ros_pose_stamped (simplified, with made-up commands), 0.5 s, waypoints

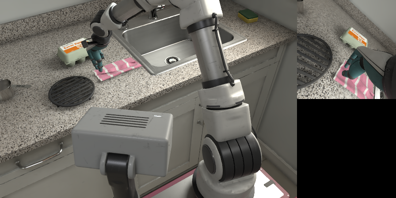R 911 15 960, -15 -2 -99, 98 13 -15, 4, tips 15 33 124, 16 61 125, 6 44 72, -10 41 66. Camera -6 271 1625, 65 -34 -68, -50 -87 -4
pose: {position: {x: 0.9114, y: 0.0153, z: 0.9599}, orientation: {x: -0.656, y: -0.750, z: 0.058, w: 0.051}}
gripper: {position: 0.0039}
thumb: {thumb_x: 0.0149, thumb_y: 0.0333, thumb_z: 0.1244}
index: {index_x: 0.0157, index_y: 0.0607, index_z: 0.1252}
middle: {middle_x: 0.0065, middle_y: 0.0437, middle_z: 0.0718}
ring: {ring_x: -0.0100, ring_y: 0.0406, ring_z: 0.0656}

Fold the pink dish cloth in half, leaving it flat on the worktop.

pose: {position: {x: 0.9008, y: 0.0134, z: 0.9561}, orientation: {x: -0.643, y: -0.766, z: -0.013, w: -0.010}}
gripper: {position: 0.0035}
thumb: {thumb_x: 0.0149, thumb_y: 0.0330, thumb_z: 0.1247}
index: {index_x: 0.0154, index_y: 0.0610, index_z: 0.1253}
middle: {middle_x: 0.0065, middle_y: 0.0437, middle_z: 0.0738}
ring: {ring_x: -0.0101, ring_y: 0.0405, ring_z: 0.0654}
